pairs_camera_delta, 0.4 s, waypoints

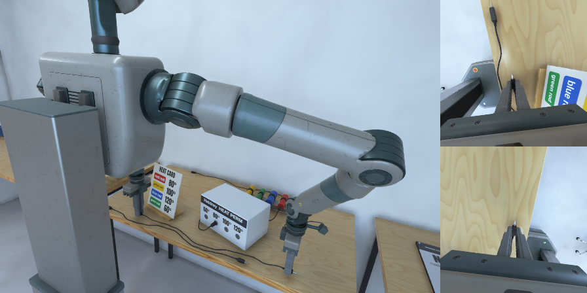R 247 442 902, -5 94 33, -43 28 -86, 11. L -385 313 1187, -5 94 34, 46 -28 85, 11. Base. Camera 739, 5 -94 -33

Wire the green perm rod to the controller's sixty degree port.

R: position x=+11 y=-155 z=+3 rotation rx=+0.6 ry=-17.8 rz=-6.0 grip=-11 | L: position x=+51 y=-12 z=-61 rotation rx=-1.1 ry=+20.2 rz=+8.2 grip=-11 | base forward=+0 left=+0 turn_left=+0.0
